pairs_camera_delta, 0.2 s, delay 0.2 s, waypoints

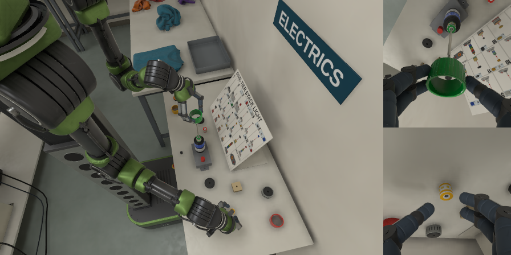R 160 354 814, 37 18 91, -68 -61 39, 34, tips 0 -26 145, 12 25 147, -12 25 147. L 16 -52 789, 37 73 57, 65 -65 41, 43, tips 0 31 145, 12 -30 147, -12 -30 146. Base. Camera 947, -9 -56 -83

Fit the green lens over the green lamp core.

R: position x=+0 y=+0 z=+0 grip=+1 thumb thumb_x=+0 thumb_y=+0 thumb_z=+1 index index_x=+0 index_y=+0 index_z=+0 middle middle_x=+0 middle_y=+0 middle_z=+0 | L: position x=+1 y=+8 z=+12 rotation rx=-0.3 ry=-0.2 rz=-0.2 grip=-14 thumb thumb_x=+0 thumb_y=-8 thumb_z=-2 index index_x=+0 index_y=+7 index_z=-2 middle middle_x=+0 middle_y=+8 middle_z=-2 | base forward=+1 left=+0 turn_left=+0.0
